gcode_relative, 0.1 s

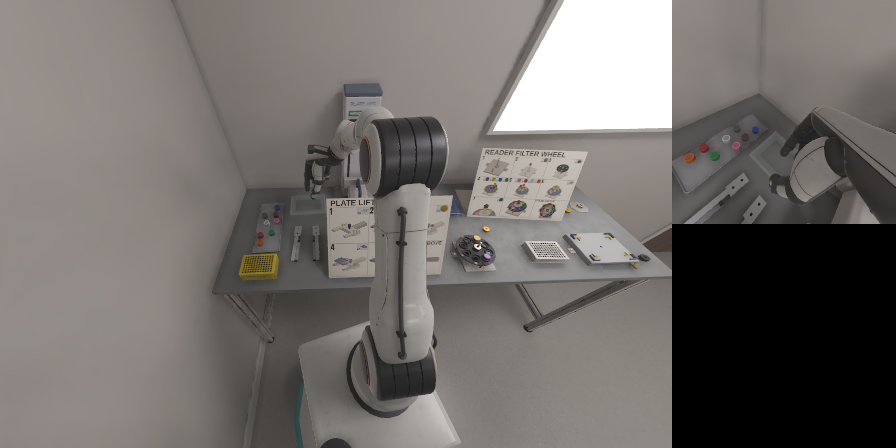R 700 16 174, -17 33 -93, 98 15 -13, 21, tips 21 37 176, 21 96 178, 9 61 105, -14 57 94, -30 55 85. Base. Camera 16 132 767, 62 -20 -76, -31 -95 0

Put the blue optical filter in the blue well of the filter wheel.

G91 G1 X13.2 Y19.0 Z-4.5 A0.2 B-0.6 C1.6 S20.5
